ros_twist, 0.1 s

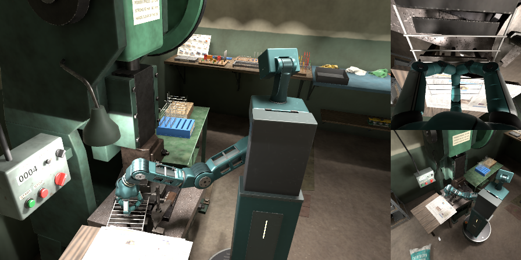R -169 561 886, -9 0 -100, -35 -93 3, 1, tips 0 -9 136, 7 4 137, -9 5 137. Base. Camera -1004 191 1754, 87 11 -47, 13 -99 3

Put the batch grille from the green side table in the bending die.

twist: {linear: {x: 0.019, y: 0.005, z: -0.039}, angular: {x: -0.03, y: -0.07, z: -0.08}}
gripper: {position: 0.000}
thumb: {thumb_x: 0.000, thumb_y: 0.000, thumb_z: 0.000}
index: {index_x: 0.000, index_y: 0.000, index_z: 0.000}
middle: {middle_x: 0.000, middle_y: 0.000, middle_z: 0.000}
cmd_vel: {linear: {x: 0.000, y: 0.000}, angular: {z: 0.00}}
